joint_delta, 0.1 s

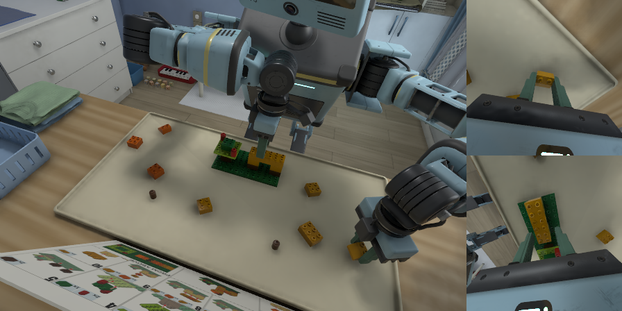R joints 147 15 -91 109 -70 88 4, 412 -3 100, 0 0 -100, 100 -1 0, 43. L joints 137 46 -96 93 97 -91 161, 575 265 39, 0 0 -100, 91 41 0, 31. Torso joints 241. Base. Camera 888 47 552, -67 -18 -72, -32 94 6

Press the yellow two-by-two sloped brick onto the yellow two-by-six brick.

R509564491513507510476507 L515495500525513493397469 T502
